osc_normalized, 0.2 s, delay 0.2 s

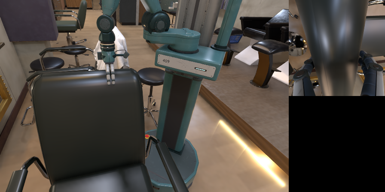R 298 -252 962, 7 6 -100, 73 68 9, 95, tips 0 -54 123, 10 55 123, -10 55 123. Camera 838 173 1329, -75 -34 -56, -45 89 6

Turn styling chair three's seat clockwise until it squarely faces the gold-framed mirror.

[-0.051, 0.086, -0.001, 0.010, -0.004, -0.074, -0.50, 0.000, 0.000, 0.000, 0.000, 0.000, 0.000, 0.000, 0.000, 0.000]
